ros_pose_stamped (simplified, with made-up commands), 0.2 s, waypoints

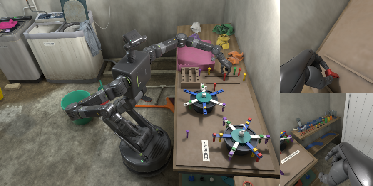R 301 -436 271, 44 48 -76, 75 -66 1, 23, tips 14 20 124, 15 74 125, 7 43 74, -10 41 66, -21 40 60. L 565 528 89, 0 0 -100, -99 12 0, 7, tips 15 -31 125, 16 -63 126, 6 -43 74, -10 -40 66, -21 -39 60. Base. Camera 862 -1132 1352, -44 61 -66, 86 50 -12
right_pose: {position: {x: 0.3011, y: -0.4364, z: 0.2706}, orientation: {x: -0.855, y: -0.386, z: -0.319, w: 0.139}}
right_gripper: {position: 0.0233}
right_thumb: {thumb_x: 0.0143, thumb_y: 0.0202, thumb_z: 0.1238}
right_index: {index_x: 0.0151, index_y: 0.0738, index_z: 0.1252}
right_middle: {middle_x: 0.0065, middle_y: 0.0433, middle_z: 0.0745}
right_ring: {ring_x: -0.0097, ring_y: 0.0406, ring_z: 0.0660}
right_little: {little_x: -0.0211, little_y: 0.0396, little_z: 0.0597}
left_pose: {position: {x: 0.5653, y: 0.5280, z: 0.0893}, orientation: {x: -0.663, y: 0.749, z: 0.001, w: 0.000}}
left_gripper: {position: 0.0072}
left_thumb: {thumb_x: 0.0153, thumb_y: -0.0309, thumb_z: 0.1249}
left_index: {index_x: 0.0157, index_y: -0.0627, index_z: 0.1260}
left_middle: {middle_x: 0.0063, middle_y: -0.0434, middle_z: 0.0739}
left_ring: {ring_x: -0.0097, ring_y: -0.0402, ring_z: 0.0661}
left_little: {little_x: -0.0211, little_y: -0.0387, little_z: 0.0597}
base: {forward: 0.0000, left: 0.0000, turn_left: 0.000}

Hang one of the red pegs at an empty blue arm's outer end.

right_pose: {position: {x: 0.3010, y: -0.4362, z: 0.2707}, orientation: {x: -0.852, y: -0.390, z: -0.318, w: 0.142}}
right_gripper: {position: 0.0237}
right_thumb: {thumb_x: 0.0145, thumb_y: 0.0210, thumb_z: 0.1238}
right_index: {index_x: 0.0150, index_y: 0.0735, index_z: 0.1252}
right_middle: {middle_x: 0.0065, middle_y: 0.0434, middle_z: 0.0746}
right_ring: {ring_x: -0.0097, ring_y: 0.0406, ring_z: 0.0661}
right_little: {little_x: -0.0218, little_y: 0.0396, little_z: 0.0592}
left_pose: {position: {x: 0.5653, y: 0.5280, z: 0.0893}, orientation: {x: -0.658, y: 0.753, z: 0.001, w: 0.001}}
left_gripper: {position: 0.0000}
left_thumb: {thumb_x: 0.0153, thumb_y: -0.0339, thumb_z: 0.1247}
left_index: {index_x: 0.0160, index_y: -0.0591, index_z: 0.1257}
left_middle: {middle_x: 0.0062, middle_y: -0.0430, middle_z: 0.0736}
left_ring: {ring_x: -0.0098, ring_y: -0.0404, ring_z: 0.0657}
left_little: {little_x: -0.0213, little_y: -0.0392, little_z: 0.0593}
